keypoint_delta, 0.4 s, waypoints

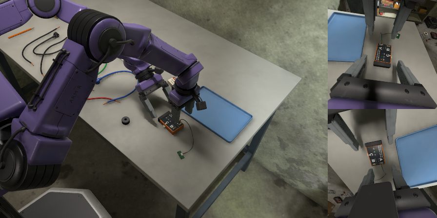R 80 782 633, 0 100 0, 76 0 66, 51. L 16 818 687, 50 65 -58, -76 0 -65, 84. Camera 1666, 2 77 64, 100 -2 0

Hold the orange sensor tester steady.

R498502501 L508512487
